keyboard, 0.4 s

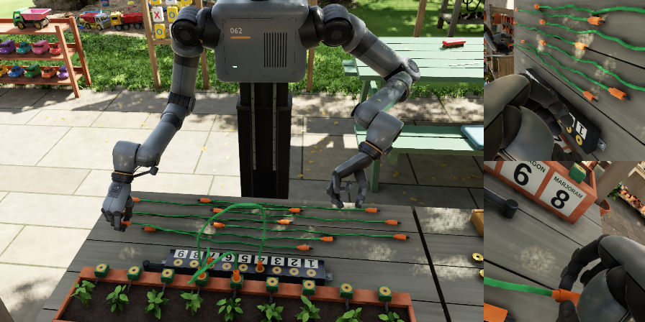R -386 841 918, 1 100 -2, -35 -2 -94, 0, tips 16 34 106, 25 56 108, 6 44 64, -14 42 57. L 263 724 857, -4 74 -68, 92 -23 -31, 30, tips 17 -23 124, 26 -70 124, 6 -70 125, -13 -40 67. Base. Camera 879, -2 56 83, 100 4 0

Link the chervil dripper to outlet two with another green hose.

R> d54 r75 s34 k4 q4 l3
